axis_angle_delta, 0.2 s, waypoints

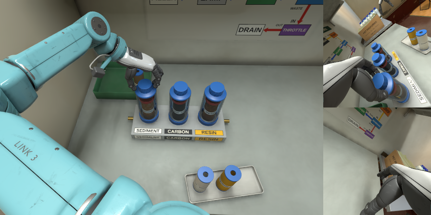R 460 -105 258, 0 0 -100, 100 0 0, 96, tips 15 -12 123, 21 106 124, 4 106 125. L 379 525 221, 0 0 -100, -70 71 0, 51, tips 15 -14 124, 21 -79 125, 4 -80 125. Base. Camera 71 256 671, 48 32 -82, 53 -85 -2

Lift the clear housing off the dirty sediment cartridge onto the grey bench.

right position: 0.0 0.0 0.0
left position: 0.1 -0.1 0.0; rotation: 0.00 0.00 -1.00 28.0; gripper: 5.1; thumb: 0.0 0.0 0.0; index: 0.0 0.0 0.0; middle: 0.0 0.0 0.0
base: 0.0 0.0 0.0
